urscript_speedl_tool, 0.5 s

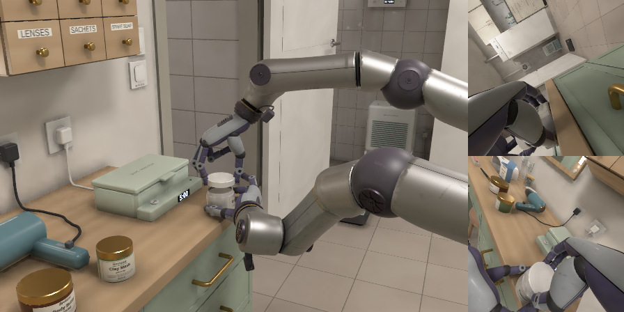R -36 386 1007, 0 100 0, -100 0 -8, 52, tips 17 15 137, 26 85 138, 6 83 137, -11 28 71. L -36 444 997, -73 15 67, -67 7 -74, 58, tips 20 -20 140, 26 -94 138, 6 -95 139, -20 -137 125. Camera 465, 0 31 95, 100 1 0

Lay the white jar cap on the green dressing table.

speedl(in_tool([-0.002, 0.000, -0.038, -0.02, 0.00, 0.27]), a=5) # right
rq_move(166) # right
set_thumb([0.000, 0.000, 0.000]) # right
set_index([0.000, 0.000, 0.000]) # right
set_middle([0.000, 0.000, 0.000]) # right
set_ring([0.000, 0.000, 0.000]) # right
speedl(in_tool([-0.004, 0.016, -0.006, 0.00, 0.00, 0.00]), a=5) # left
rq_move(150) # left
set_thumb([0.000, 0.000, 0.000]) # left
set_index([0.000, 0.000, 0.000]) # left
set_middle([0.000, 0.000, 0.000]) # left
set_ring([0.000, 0.000, 0.000]) # left
